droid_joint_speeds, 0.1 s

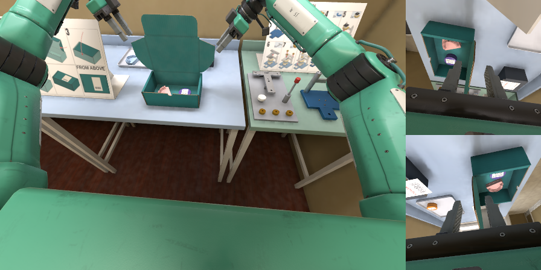R joints 90 16 -69 56 -74 83 -49, 757 -8 196, 0 60 -80, -100 0 0, 40. L joints 94 36 -65 46 -83 107 -75, 756 361 224, 0 -40 -91, 100 -1 0, 40. Torso joints 557. Base. Camera 129 7 476, 57 5 -82, 8 -100 0

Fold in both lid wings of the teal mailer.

[-0.11, -0.08, -0.05, 0.01, -0.07, -0.15, 0.01, 0.64, -0.19, 0.06, 0.01, 0.26, 0.02, -0.17, 0.13, 0.64, -0.001, 0.000, 0.000, 0.00]
